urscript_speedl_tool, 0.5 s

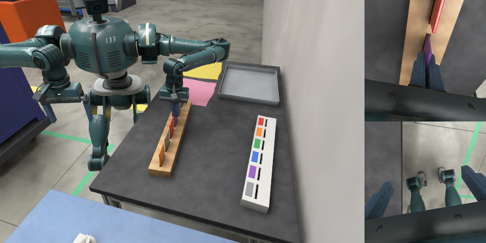R -370 453 594, 0 100 0, -100 0 -6, 110. L -32 566 772, 1 100 0, -98 1 19, 3. Base. Camera 654, 0 62 78, 100 0 0

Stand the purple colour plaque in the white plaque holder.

speedl(in_tool([0.000, 0.000, 0.000, 0.00, 0.00, 0.00]), a=5) # right
rq_move(0) # right
speedl(in_tool([-0.002, -0.001, -0.165, 0.00, 0.01, 0.00]), a=5) # left
rq_move(255) # left
set_base([0.000, 0.000, 0.000])
